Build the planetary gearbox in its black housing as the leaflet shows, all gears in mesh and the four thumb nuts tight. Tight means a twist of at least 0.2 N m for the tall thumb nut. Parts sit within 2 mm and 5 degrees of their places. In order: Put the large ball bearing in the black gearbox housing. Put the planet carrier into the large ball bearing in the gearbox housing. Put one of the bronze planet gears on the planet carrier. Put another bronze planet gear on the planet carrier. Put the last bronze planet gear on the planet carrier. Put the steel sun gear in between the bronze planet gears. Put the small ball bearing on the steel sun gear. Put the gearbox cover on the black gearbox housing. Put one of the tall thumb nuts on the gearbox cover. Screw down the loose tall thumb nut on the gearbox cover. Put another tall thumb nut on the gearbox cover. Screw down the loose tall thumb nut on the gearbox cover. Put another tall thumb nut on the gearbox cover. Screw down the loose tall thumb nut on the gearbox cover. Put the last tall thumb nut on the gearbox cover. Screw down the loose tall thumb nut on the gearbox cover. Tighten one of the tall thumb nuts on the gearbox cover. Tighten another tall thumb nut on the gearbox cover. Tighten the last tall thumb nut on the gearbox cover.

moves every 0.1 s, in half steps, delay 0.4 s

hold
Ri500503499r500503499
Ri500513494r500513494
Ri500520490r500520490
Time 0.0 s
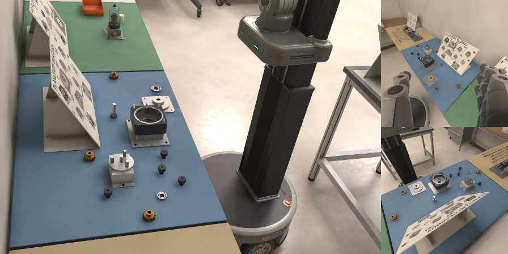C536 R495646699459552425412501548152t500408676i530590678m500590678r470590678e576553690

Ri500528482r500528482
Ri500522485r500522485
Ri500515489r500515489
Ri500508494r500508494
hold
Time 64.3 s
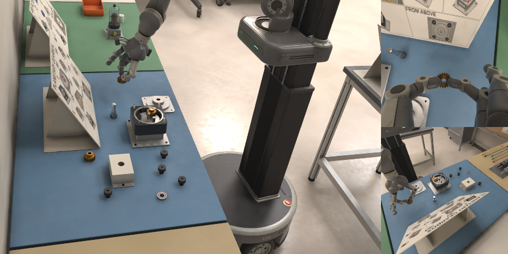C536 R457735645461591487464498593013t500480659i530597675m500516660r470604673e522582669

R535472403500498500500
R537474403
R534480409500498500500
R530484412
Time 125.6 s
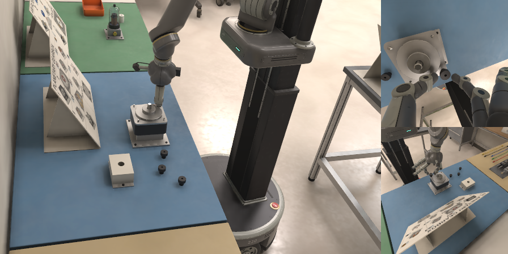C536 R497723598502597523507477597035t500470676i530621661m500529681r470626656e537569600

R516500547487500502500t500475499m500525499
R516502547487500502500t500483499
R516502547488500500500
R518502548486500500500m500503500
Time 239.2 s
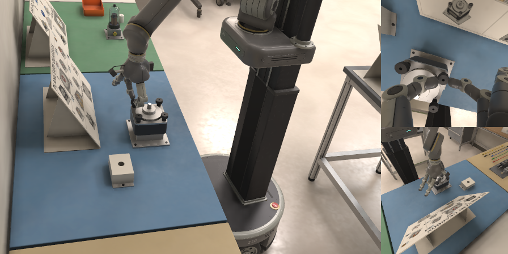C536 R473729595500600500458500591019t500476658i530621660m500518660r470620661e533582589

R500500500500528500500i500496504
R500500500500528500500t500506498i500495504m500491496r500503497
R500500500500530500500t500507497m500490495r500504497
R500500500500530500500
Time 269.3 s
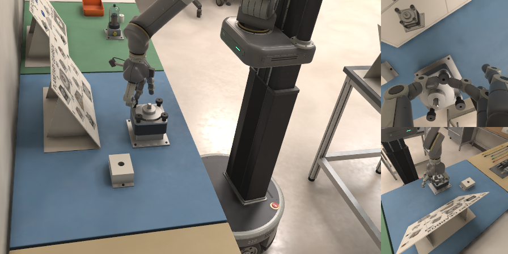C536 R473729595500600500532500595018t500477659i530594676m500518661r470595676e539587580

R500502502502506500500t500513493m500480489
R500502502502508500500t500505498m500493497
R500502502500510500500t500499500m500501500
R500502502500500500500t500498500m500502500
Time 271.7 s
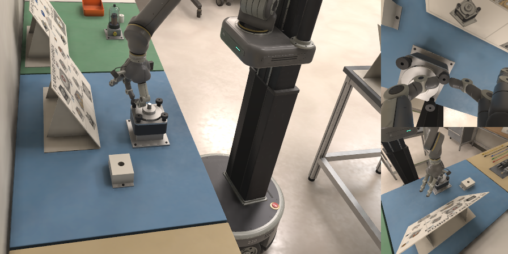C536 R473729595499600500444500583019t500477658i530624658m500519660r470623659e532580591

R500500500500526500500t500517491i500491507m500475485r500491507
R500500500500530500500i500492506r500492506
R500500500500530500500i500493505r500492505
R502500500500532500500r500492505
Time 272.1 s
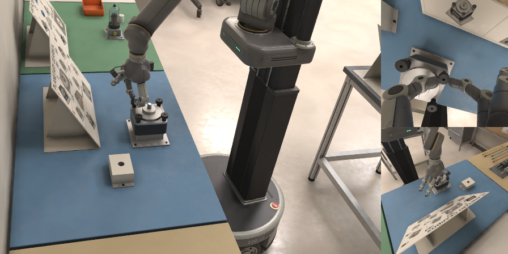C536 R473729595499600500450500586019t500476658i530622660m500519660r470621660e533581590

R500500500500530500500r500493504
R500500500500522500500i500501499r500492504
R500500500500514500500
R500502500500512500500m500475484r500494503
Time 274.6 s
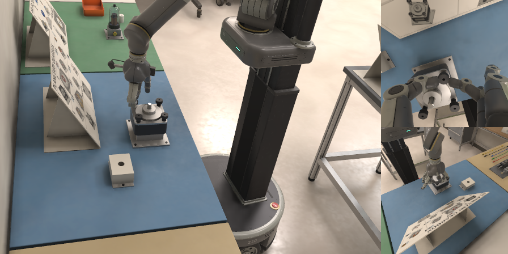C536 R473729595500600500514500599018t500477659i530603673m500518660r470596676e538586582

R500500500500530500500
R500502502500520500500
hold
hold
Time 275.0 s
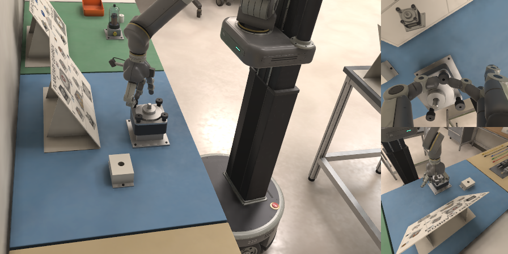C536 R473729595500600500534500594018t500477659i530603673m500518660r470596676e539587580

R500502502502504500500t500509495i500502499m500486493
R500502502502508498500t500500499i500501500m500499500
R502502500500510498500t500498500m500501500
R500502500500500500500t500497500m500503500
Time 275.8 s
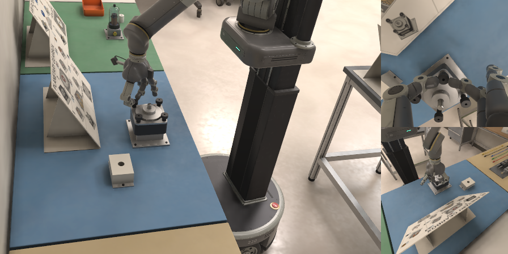C536 R474729595500600500547500588019t500476659i530603673m500518660r470596676e540589578

R498498498500404500500t500501500i500511492r500519487
R498498500500412500500i500510491
R500498500500446500500i500509492r500509493
Ri500505495r500505496
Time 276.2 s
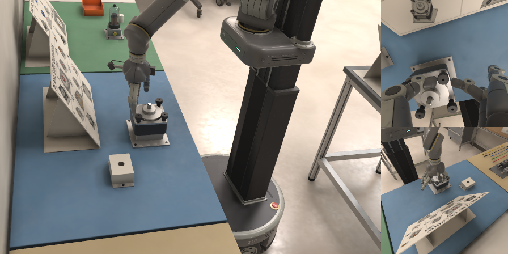C536 R473729595500600500497500600030t500471658i530608670m500524660r470603673e536584584

Ri500503497r500503497
Ri500503497
Ri500506495
hold
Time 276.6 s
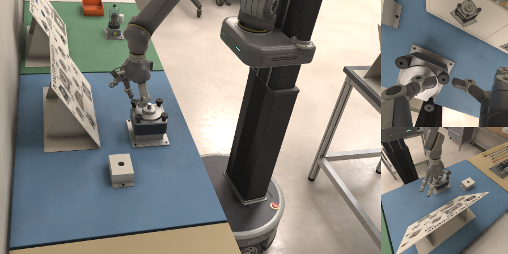C536 R473729595499600500440499580030t500472658i530619662m500526660r470621660e532580592

Rt500505500m500495500
R500500500500504500500
R500500502500508500500m500495500
R500500500500508500500t500504500m500495500
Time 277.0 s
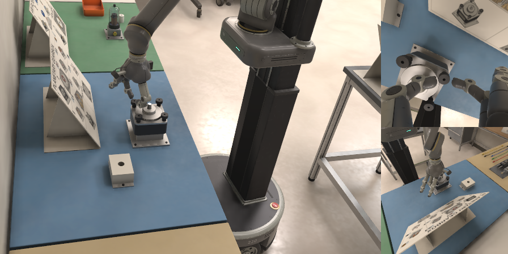C536 R473729595500600500440499580030t500472658i530618663m500526660r470624657e532580592

R500500500500506500500t500498500m500495500
R500500500500506500500t500498499m500495500
R500502500500508500500t500502498m500496498
R500502500500510500500i500498502m500496497r500496503
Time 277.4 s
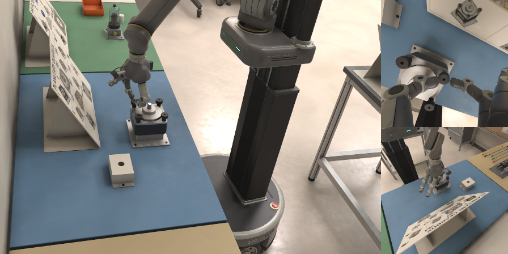C536 R473729595500600500442499582022t500476658i530624657m500521660r470624657e532580592

R502500498500514500500t500505498i500497503m500495497r500495505
R502500500500522500500i500496503m500494497r500494505
R502500500498528500500t500505498i500497503m500492497r500494505e509510483
R500500500500530500500i500497502m500492496r500496503
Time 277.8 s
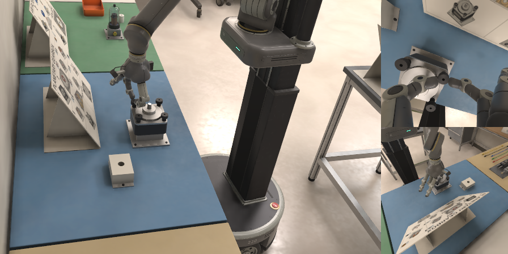C536 R473729595500600500448499585019t500475658i530624657m500518660r470624657e532581591

R500500500500530500500t500506497i500495504m500491496r500496503
R500500500500530500500m500490495r500496503
R500500500500530500500t500507497i500494504m500489495r500496503
R500500500500530500500
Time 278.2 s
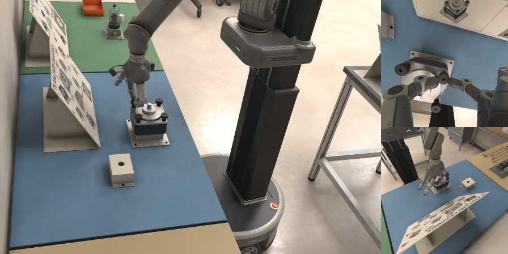C536 R473729595500600500461500592019t500476658i530620661m500518660r470618662e534582589

R500500500500530500500t500508496i500496503m500488494r500497502
R500500500500530500500i500497502m500487494r500497502
R502502500500530500500
R500502500500530500500t500510495i500496502m500485493r500497502
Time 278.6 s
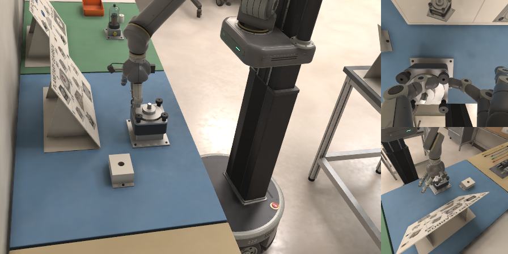C536 R473729595500600500483500599018t500476658i530615665m500518660r470614666e536584585

R500500500500528500500
R500500500500530500500i500497502m500484492r500497502
R500502500500530500500
R500500500500530500500t500511494i500497502m500483490r500497502
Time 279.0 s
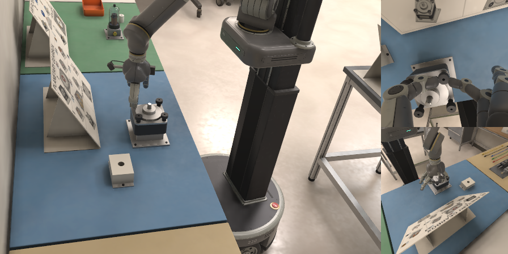C536 R474729595500600500508500600019t500476658i530610668m500518660r470611668e538586582

R502500500500530500500
R500502500500530500500t500512493i500497502m500482489r500497501
R500502502500524500500
Rt500513493i500497502m500480489r500497501
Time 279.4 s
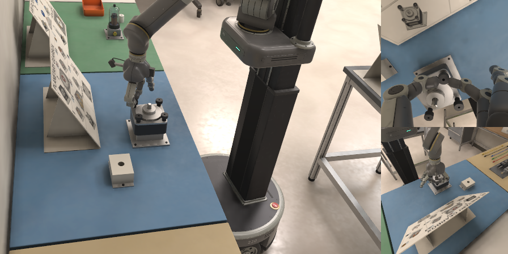C536 R473729595500600500528500596018t500477658i530607670m500518660r470608670e539587580

Rt500514492i500497501m500479488r500497502
hold
Rt500515491i500497501m500478487r500497502
R500502500502504500500t500508496i500500501m500488494r500499500
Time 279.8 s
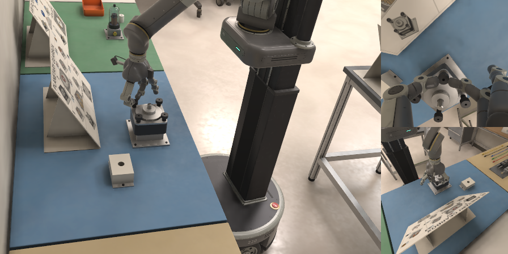C536 R473729595500600500547500588018t500476659i530604672m500518660r470604671e540589578

R500502500502506500500t500499500i500501500m500499500r500501499
R500502500500508500500t500498500m500501500
R500502502500508500500t500497500m500503500r500502499
R500500500500480500500t500496500m500505500
R500500500500430500500t500494500i500507496m500508500r500507496
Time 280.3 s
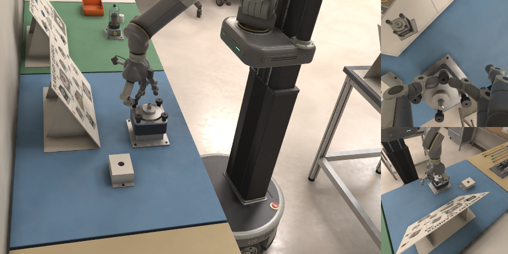C536 R473729595500600500548500588018t500476659i530601673m500518661r470601673e541589578

R500500502500400500500t500497500i500515491m500506500r500513492
R498500502500396500500t500499500i500516489m500503500r500517489
R498498500500400498500i500513490r500513490
R500498500500402498500i500506495r500509493
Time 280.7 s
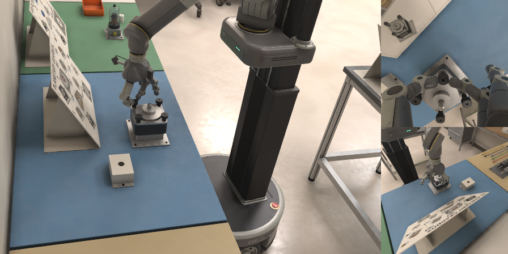C536 R474729595500600500545500589023t500474659i530602673m500520661r470603672e541589578

R498498500500426500500t500501500i500508493r500504496
R500500500500466500500i500508493
Ri500508493r500505496
R500500498498500500500i500505496
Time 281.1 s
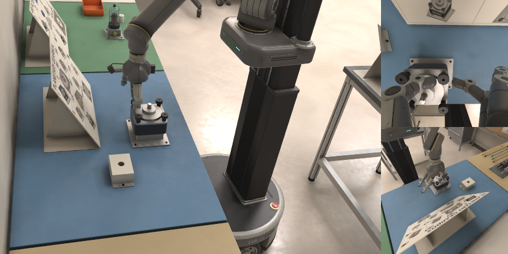C536 R473729595500600501470499596031t500471658i530616665m500526661r470620661e534583587

Ri500505496
R500500502
hold
hold
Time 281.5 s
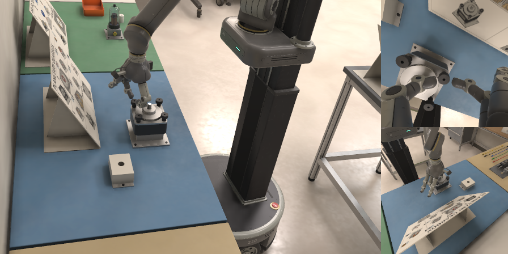C536 R473729595500600501440499580030t500472658i530620661m500526661r470621661e532580591

R500500500500504500500t500504500m500495500
R500500502500506500500t500505500
R500500500500506500500m500494500
R500500500500506500500t500504500m500494500
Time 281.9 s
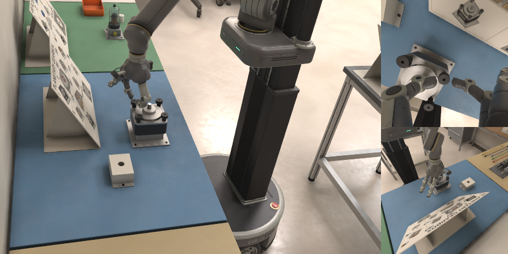C536 R473729595500600500440500580030t500472658i530623658m500526661r470625657e532580592

R500500500500508500500t500503500m500494500
R502500500500508500500t500499499m500499499
R502500500500508500500t500504496i500499500m500490494r500496503
R500500500500512500500t500502497i500498502m500494496r500494505
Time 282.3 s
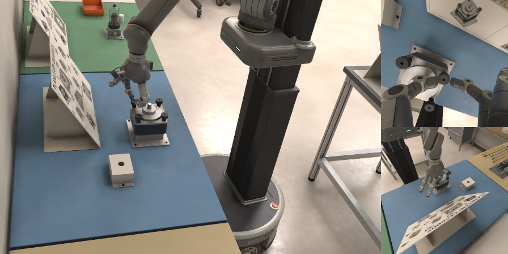C536 R473729595500600500443500582022t500476658i530623659m500521661r470625657e532580592

R500500500500520500500t500503498r500493506
R500500500500526500500t500504499i500500499m500493498r500495504
R500500500500528500500t500504498i500499500m500493497r500495504
R500500500500528500500t500505498m500492497r500496503
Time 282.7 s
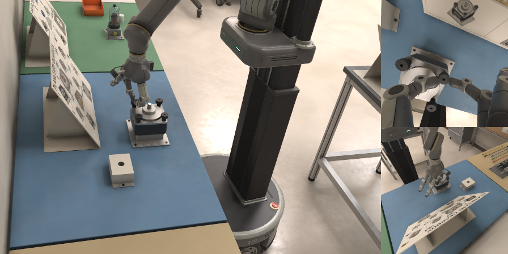C536 R473729595500600500448500585019t500476658i530622659m500519660r470624657e532580591

R502500500500530500500t500506498i500501499m500491496r500496503
R502500500500530500500
R500500500500530500500t500507497i500504497m500489495r500497502
R500500500500530500500
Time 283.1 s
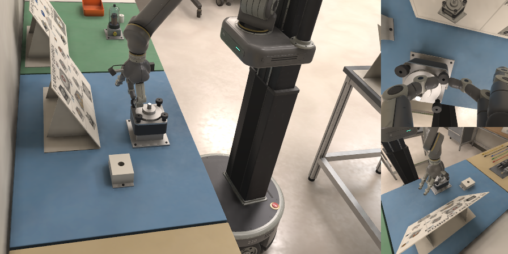C536 R473729595500600500466500594019t500476658i530615665m500518660r470617664e534582588

R500500500500530500500t500508496i500503498m500488494r500497502
R502502500502530500500
R500502500502528500500t500509495m500486493r500497502
R500502500500528500500i500499500m500485492r500497502
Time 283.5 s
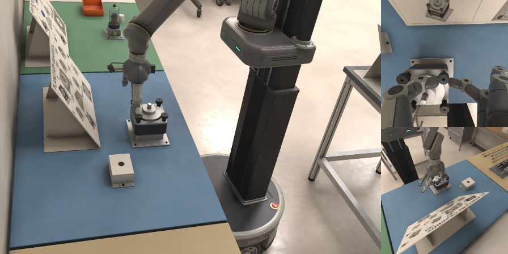C536 R473729595500600500486500599018t500476658i530614666m500518660r470613666e535583586

R500500500500530500500e511512484
R500500500500530500500t500510495i500498502m500484492r500497502
R500500500500530500500t500511494i500494504m500483491r500497502
R500500500500530500500t500512494i500492505m500482491r500497502
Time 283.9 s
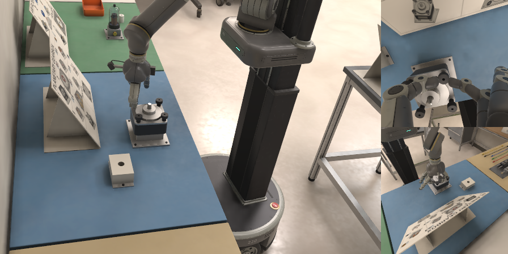C536 R473729595500600500511500599019t500476658i530616664m500518660r470610668e538585583

R500500500500530500500i500495503m500482490r500497502
R500502500500528500500t500513493i500495503m500481489r500497502
R500502500500518500500i500495503m500480489r500497501
hold
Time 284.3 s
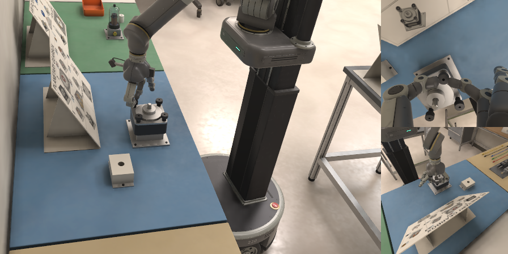C536 R473729595500600500530500595018t500476658i530614666m500518660r470608670e539587580

Rt500514492i500495502m500479488r500498501
Rt500515492i500496502m500478487r500498501
R502502500500502500500t500511494i500498501m500483491
R502502500500504500500t500504498i500501500m500494497r500499500
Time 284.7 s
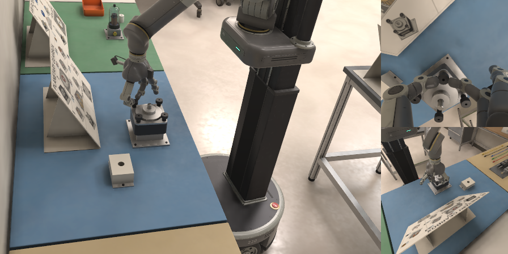C536 R473729595500600500547500588018t500476659i530605671m500518661r470603672e540589578

R502502500500508500500t500499500i500503499m500501500r500501499
R500502500500508500500t500498500m500502500
R500502500500500500500t500496500m500504500
R500500502500456500500t500495500m500505500
R500500502500412500500i500510494m500507500r500510494
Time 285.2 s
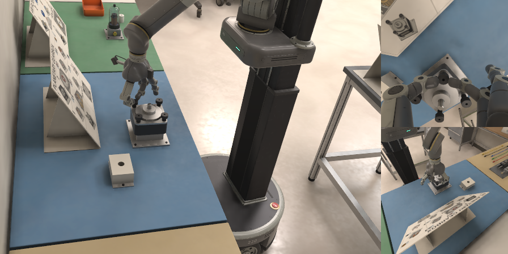C536 R473729595500600500548500588018t500476659i530601673m500518661r470601673e541589578

R498500502500396500500t500498500i500514490m500505500r500513492
R498498500500398500500i500513491r500514491
R498498498500400500500t500501500i500510492r500511492
R500498500500408500500i500510491r500509493
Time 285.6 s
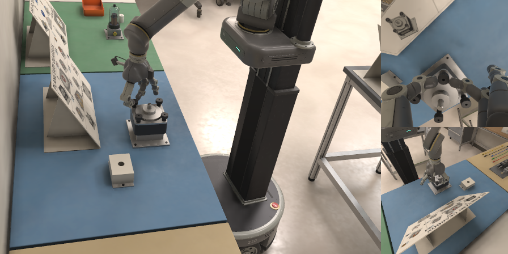C536 R474729595500600500538500592024t500473659i530604672m500521661r470602672e540588579

R500500502500444500500i500505496r500507495
R500500500i500505496r500505496
hold
hold
